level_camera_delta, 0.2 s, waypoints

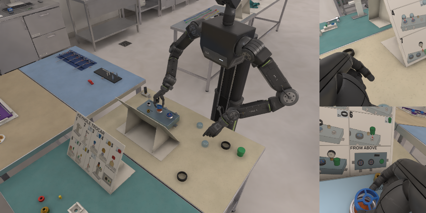R -26 1057 1265, 7 90 -43, -99 0 -16, 23, tips 13 13 104, 12 60 105, 5 37 57, -8 34 52, -18 34 46. L 271 1039 978, -33 88 33, 70 0 71, 32, tips 12 -9 105, 12 -69 105, 6 -37 62, -8 -34 55, -18 -33 50. Base. Camera 1154, -1 64 76, 100 2 0

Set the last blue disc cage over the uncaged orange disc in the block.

R499509498500500500485t500505500i501494499m500500501r500500500l500500500 L500500500500500500501t500500500i500500500m500500500r500500499l500500500 B500500500
